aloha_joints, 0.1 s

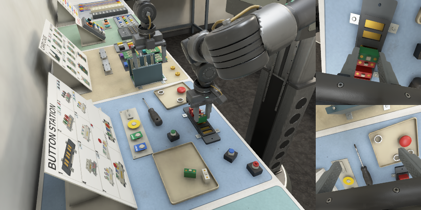R joints 106 24 -126 114 -58 2 -90, 467 -196 171, 0 0 -100, -100 7 0, 110. L joints 79 8 -115 110 -69 -19 97, 374 76 46, 0 0 -100, 100 -7 0, 35. Torso joints 866. Base. Camera 723 616 617, -25 -74 -62, -92 37 -8
[1.382, 0.136, -2.006, 1.927, -1.196, -0.335, 1.699, 0.32, 1.843, 0.414, -2.195, 1.996, -1.008, 0.028, -1.563, 1.00, 0.866, 0.000, 0.000, 0.000]

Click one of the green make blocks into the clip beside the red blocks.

[1.380, 0.135, -2.007, 1.924, -1.195, -0.337, 1.696, 0.21, 1.843, 0.414, -2.195, 1.996, -1.008, 0.028, -1.563, 1.00, 0.866, 0.000, 0.000, 0.000]
